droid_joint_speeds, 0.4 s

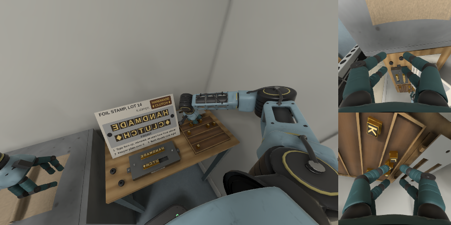R joints 83 65 -104 105 56 -85 30, 473 -403 919, 14 -45 -88, 96 29 0, 21, tips 18 -19 131, 19 18 131, -19 19 131, -19 -18 131. L joints 111 71 -116 111 -70 76 19, 420 264 1019, -8 -28 -96, 96 -27 0, 33, tips 19 25 131, 19 -24 131, -19 -24 131, -19 24 131. Torso joints 751. Base. Head -28 45. Camera 125 -39 1454, 62 -34 -71, -48 -88 0

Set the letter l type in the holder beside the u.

[-0.12, -0.06, -0.03, -0.09, -0.06, 0.10, 0.09, 0.89, 0.000, 0.010, 0.000, 0.000, -0.009, 0.000, 0.000, -0.011, 0.000, 0.000, 0.009, 0.000, 0.00, 0.00, 0.00, 0.00, 0.00, 0.00, 0.00, 0.71, 0.000, 0.000, 0.000, 0.000, 0.000, 0.000, 0.000, 0.000, 0.000, 0.000, 0.000, 0.000, 0.000, 0.000, 0.000, 0.000, 0.00, 0.00]
